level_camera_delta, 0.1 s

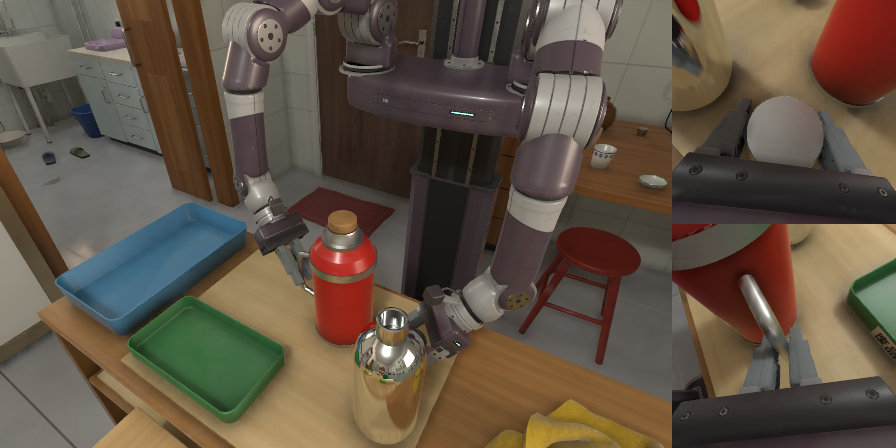R -79 531 579, 46 66 -59, -79 1 -61, 15. L 101 596 451, -74 67 -3, -4 0 100, 69. Base. Camera 627, -1 57 82, 100 2 0

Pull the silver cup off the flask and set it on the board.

R500500500500500500485 L499501499500500500519 B500500500
